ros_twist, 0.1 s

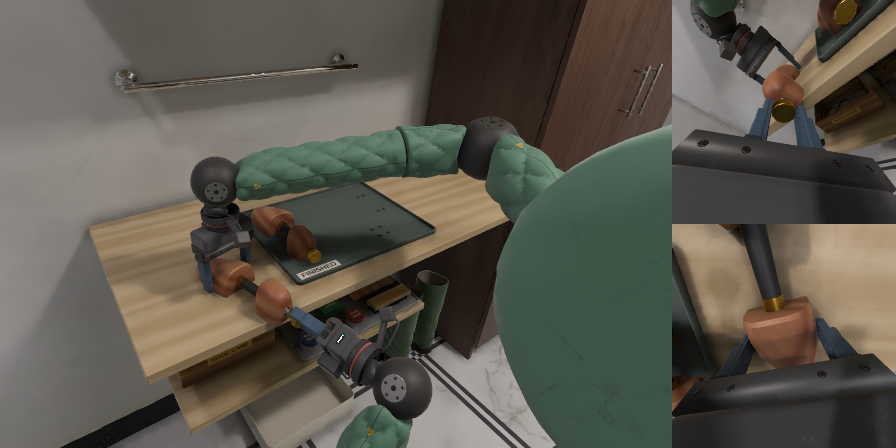R 736 118 14, 0 0 -100, -45 89 0, 83. L 556 25 23, 90 44 1, 20 -41 -89, 31. Base. Camera 58 206 546, 77 -37 -52, -41 -91 4

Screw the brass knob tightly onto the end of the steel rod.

right_twist: {linear: {x: 0.000, y: 0.000, z: 0.000}, angular: {x: 0.00, y: 0.00, z: 0.00}}
right_gripper: {position: 0.073}
left_twist: {linear: {x: 0.013, y: 0.010, z: 0.003}, angular: {x: 0.00, y: 0.00, z: 0.00}}
left_gripper: {position: 0.025}
cmd_vel: {linear: {x: 0.000, y: 0.000}, angular: {z: 0.00}}
